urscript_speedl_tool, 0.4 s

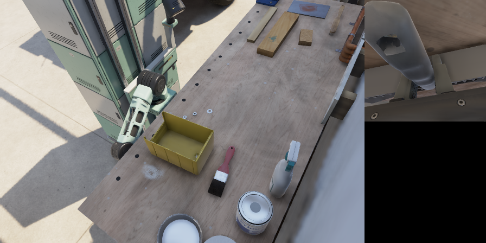R -100 1548 650, 57 82 3, -6 0 100, 22. Camera 1824, -9 80 60, 99 11 0

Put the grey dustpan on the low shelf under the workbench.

speedl(in_tool([0.008, -0.001, 0.012, 0.00, 0.01, 0.00]), a=5)
rq_move(254)
